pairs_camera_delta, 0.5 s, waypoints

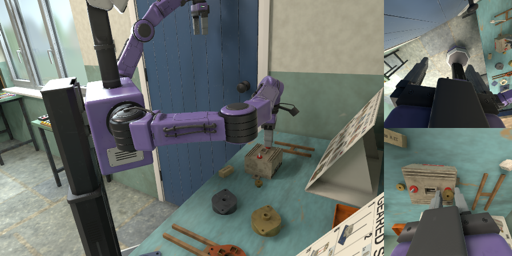R 297 53 997, 8 92 38, 36 -38 85, 32. L 42 -461 1234, 8 92 38, 34 33 -88, 94. Base. Camera 543, -8 -92 -37

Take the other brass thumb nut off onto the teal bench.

R: position x=+0 y=+0 z=+0 rotation rx=+5.9 ry=+66.7 rz=+27.0 | L: position x=+0 y=+0 z=+0 | base forward=+0 left=+0 turn_left=+0.0
